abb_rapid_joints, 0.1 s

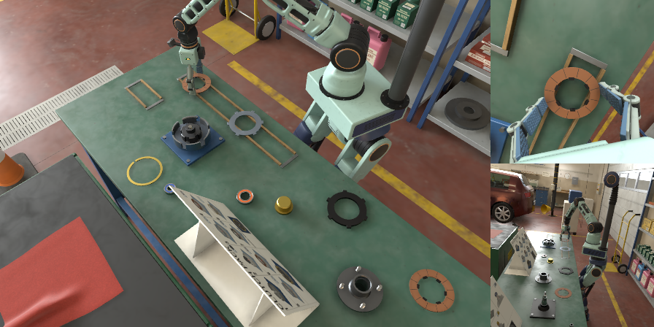R joints 42 53 -10 83 11 45 -22, 407 -429 20, -1 0 -100, -56 -83 0, 116. Torso joints 386. Base. Camera 709 751 1077, -23 -55 -80, -90 43 -3
MoveAbsJ [42.0,53.5,-10.0,83.4,11.2,44.5,-22.0], vmax, fine, tool0;
g_MoveTo 116.3;
Set_torso [385.7];
Set_base [0.0,0.0,0.0];

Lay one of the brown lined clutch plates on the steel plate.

MoveAbsJ [41.9,52.3,-10.1,83.8,11.0,45.4,-21.9], vmax, fine, tool0;
g_MoveTo 106.6;
